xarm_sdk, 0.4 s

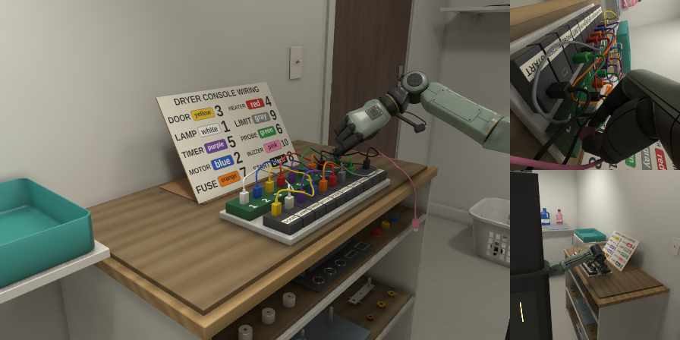R 182 -586 940, 4 -66 -75, 100 -2 8, 4, tips 19 41 149, 21 72 151, 8 55 75, -14 52 66. Base. Camera 1205 -25 1267, -72 -62 -32, -65 76 0
arm.set_servo_cartesian([182.5, -585.5, 940.3, 173.9, 40.9, 84.6])
arm.set_gripper_position(26)
arm.move_thumb(19.3, 40.6, 148.8)
arm.move_index(21.1, 71.8, 150.5)
arm.move_middle(8.1, 54.6, 75.3)
arm.move_ring(-13.7, 51.9, 66.3)
base.move(0.0, 0.0, 0.0)

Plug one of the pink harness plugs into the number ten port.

arm.set_servo_cartesian([182.6, -585.9, 934.2, 172.0, 40.8, 82.1])
arm.set_gripper_position(0)
arm.move_thumb(21.4, 62.6, 141.3)
arm.move_index(24.6, 49.8, 142.0)
arm.move_middle(8.1, 54.6, 75.6)
arm.move_ring(-13.7, 51.9, 67.3)
